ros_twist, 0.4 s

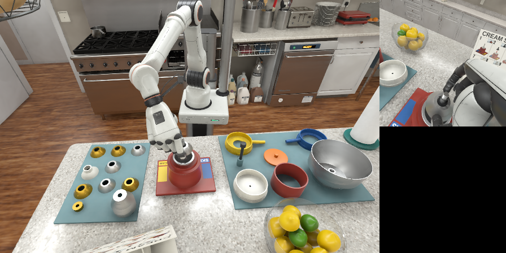R 613 -26 1094, -13 31 -94, 97 25 -5, 35, tips 24 28 163, 22 105 162, 9 64 89, -14 61 79, -31 59 72. Base. Camera 1152 64 1653, -76 -9 -64, -9 100 -3

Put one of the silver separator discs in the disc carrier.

twist: {linear: {x: 0.000, y: -0.001, z: -0.077}, angular: {x: 0.00, y: 0.00, z: 0.00}}
gripper: {position: 0.020}
thumb: {thumb_x: 0.000, thumb_y: 0.000, thumb_z: 0.000}
index: {index_x: 0.000, index_y: 0.000, index_z: 0.000}
middle: {middle_x: 0.000, middle_y: 0.000, middle_z: 0.000}
ring: {ring_x: 0.000, ring_y: 0.000, ring_z: 0.000}
little: {little_x: 0.000, little_y: 0.000, little_z: 0.000}
cmd_vel: {linear: {x: 0.000, y: 0.000}, angular: {z: 0.000}}
